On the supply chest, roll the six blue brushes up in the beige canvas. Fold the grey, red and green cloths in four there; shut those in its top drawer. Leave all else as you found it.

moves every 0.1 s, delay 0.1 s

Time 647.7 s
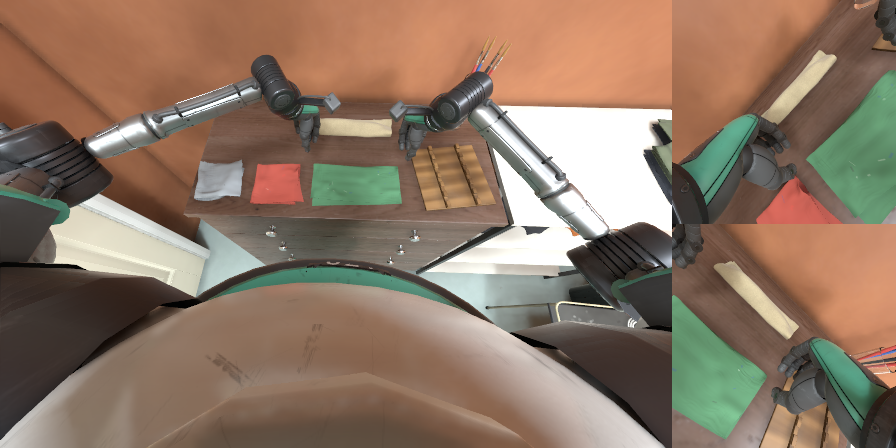C568 R545617345501599484486516598024t515528624i521567625m504567625r488567621l473568609e599574261 L480616354497599485471485405024t515473624i521434625m504434625r488434622l473432609e404559290 E506566

R501491488503492500500 L497491498503508498500
R500492487503493501500 L497492497503509498500
R500493485503493501500 L498493497503509499500
R500494484503492501500 L498493497503509499500
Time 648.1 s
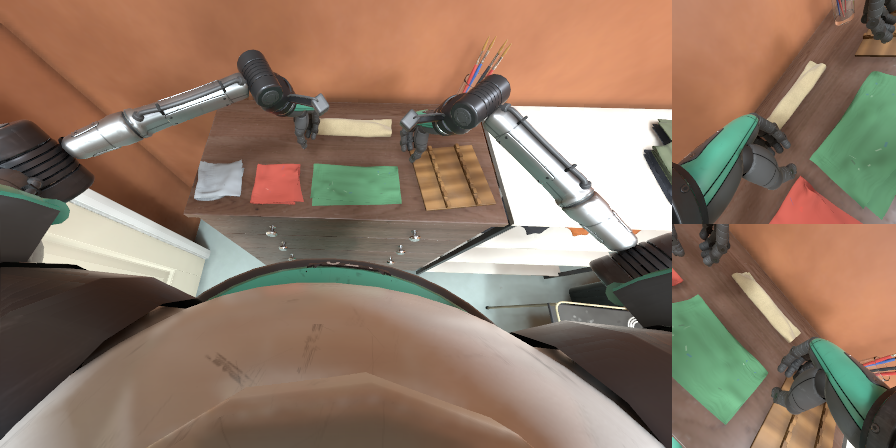C568 R545613340501599489474511596024t515528624i521567625m504567625r488567621l473568609e604572256 L479612353497599490459490409024t515473624i521434625m504434625r488434622l473432609e400557287 E506566

R500494484503492501500 L498494497503509498500
R500495484503493501500 L498495496503508498500
R499496483503493501500 L498496495503508499500
R499497483503493501500e513489487 L498497495503508499500
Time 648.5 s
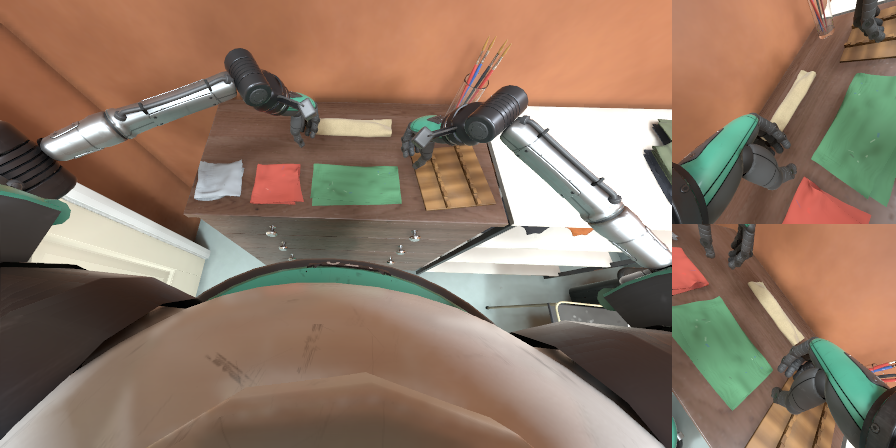C568 R545611333501600494463506593024t515528624i521567625m504567625r488567621l473568609e609570250 L479609352498600495447495415024t515473624i521434625m504434625r488434622l473432609e397555285 E506566

R499498484502494501500 L499498496502507499500
R499499486502495500500 L499499497502506499500
R499500489502496500500 L499500497501504499500
R499500492501497500500 L499500497501503499500
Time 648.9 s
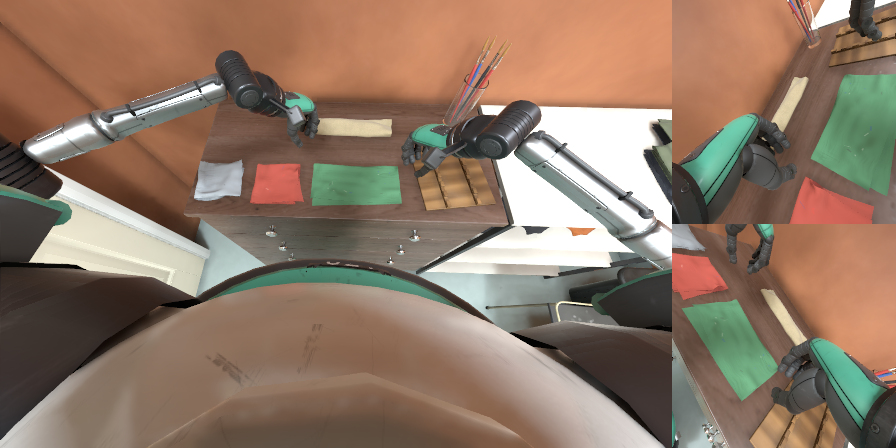C568 R545610327500600499455502589024t515528624i521567625m504567625r488567621l473568609e614566245 L478608351499600499438499421024t515473624i521434625m504434625r488434622l473432609e394554283 E506566

hold
R500500499 L500499500500501500500
hold
hold
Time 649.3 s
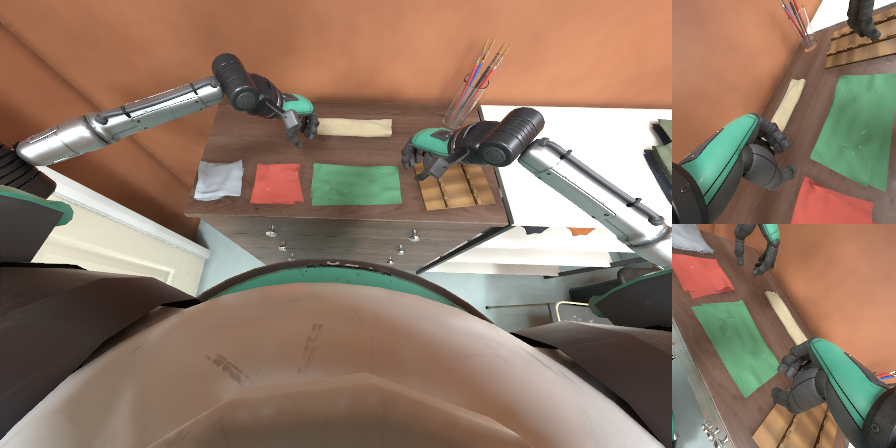C568 R544610325500600500452501588024t515528624i521567625m504567625r488567621l473568609e615564243 L478608350500600500436500423024t515473624i521434625m504434625r488434622l473432609e393554282 E506566

R498500499500498500500t500496500i500504500m500504500r500504500l500504500 L502500500500502500500t500503500i500497500m500497500r500497500l500497500
R496500499500495500500t500493500i500507500m500507500r500507500l500507500 L505500500500503500500t500507500i500493500m500493500r500493500l500493500
R495500499500494500500 L507500500500505499500l500493500
R494500499500493500500 L507500500500506499500r500496500
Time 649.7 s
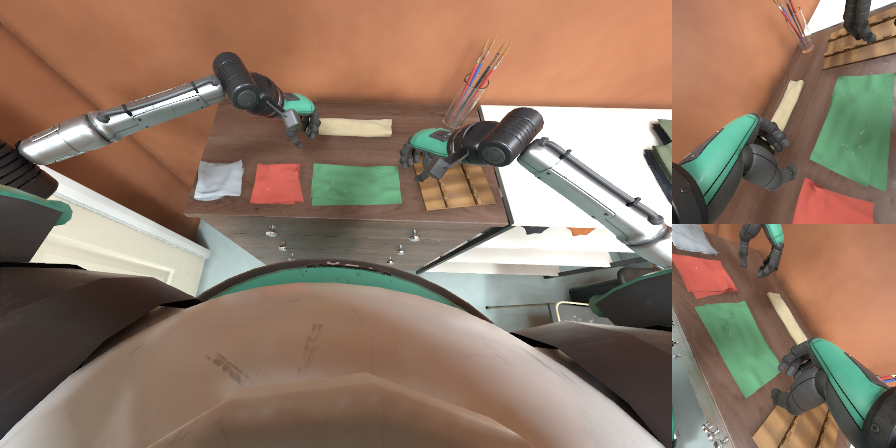C568 R544610325501600500449501586031t515524624i521570625m504570625r488570622l473572609e615564243 L479608350500600500434500425030t515476624i521431625m504430625r487430622l473428610e394554283 E506566

R492500499500492500500 L508501500501507500500
R491500499500491500500 L510501500501508500500
R491501499500491500500 L511501500500508499500
R491502499500490500500 L511501500500508499500
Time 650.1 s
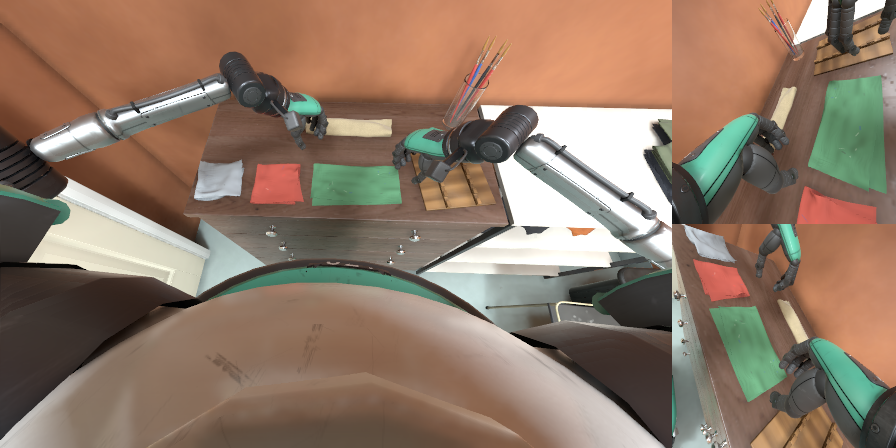C568 R540610324501600500438501578038t515521624i521574625m504574625r488574622l473575609e614565246 L483609350501600501425501434038t515480624i521427625m504427625r487426622l473424610e397555285 E506566

R490502499499490500500 L511502500500509500500e507499507
R490502499499490500500 L511503500500509500500e507499507
R490503499500490500500 L511503500500508499500
R490503499500490500500 L512503499501508499500
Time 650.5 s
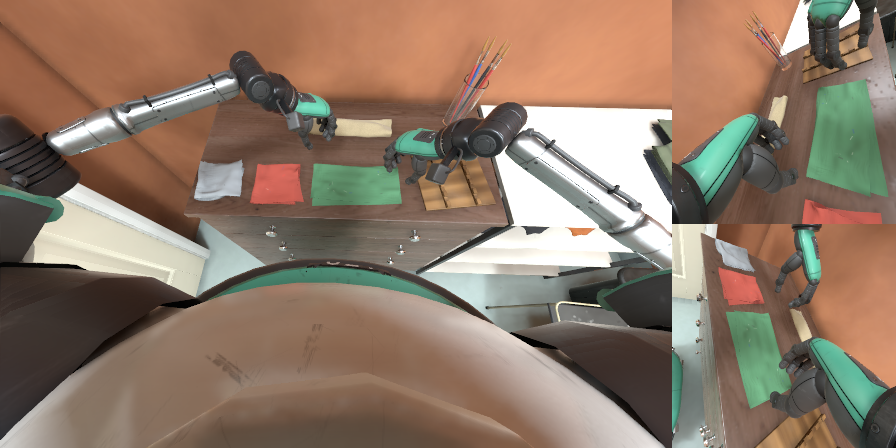C568 R536611323501600499428502569038t515521624i521574625m504574625r488574622l473575609e613566248 L488610350501600500418501443038t515480624i521427625m504427625r487426622l473424609e399555288 E506566

R490503499500490500500 L512503499501509499500
R490504499500490500500 L512504499500509499500
R490504499500490500500 L511504499500508500500
R490504500500490499500 L512504499500508500500
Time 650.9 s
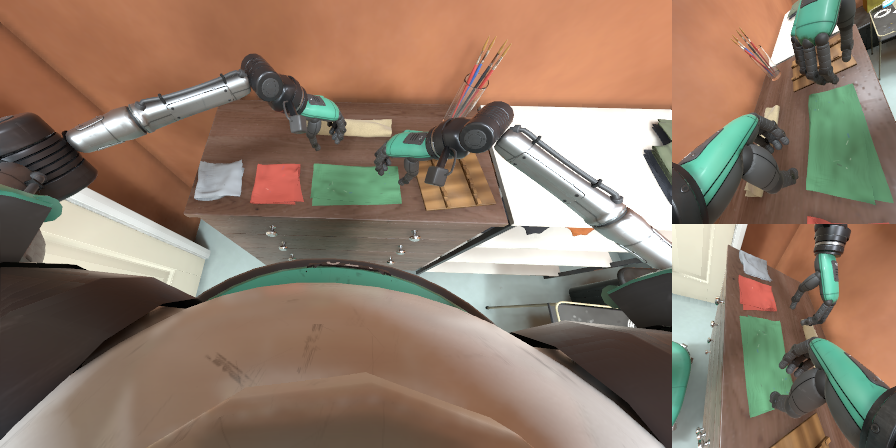C568 R532613323501600499418502558038t515521624i521574625m504574625r488574622l473575609e610568251 L493612350502600501411502454038t515480624i521427625m504427625r487426622l473424610e403556290 E506566

R490504500500490499500 L512504499500509499500
R490504500500490500500 L512505499500509499500
R490505499500490500500 L511505499501509500500
R490505500500490500500 L512505499501509500500
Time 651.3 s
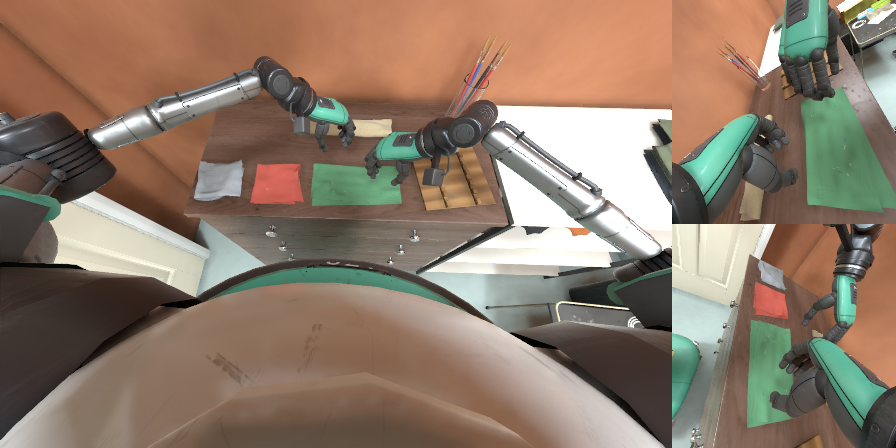C568 R527615323502600499410502544038t515521624i521574625m504574625r488574622l473575609e607569255 L498614350503600500406503466038t515480624i521427625m504427625r487426622l473424609e407558292 E506566

R489505500500490500500 L513505498500508499500
R489506500499490500500 L513506498500508499500
R488506500500490499500 L514507498500508499500
R487507501500490499500 L515508498500508499500
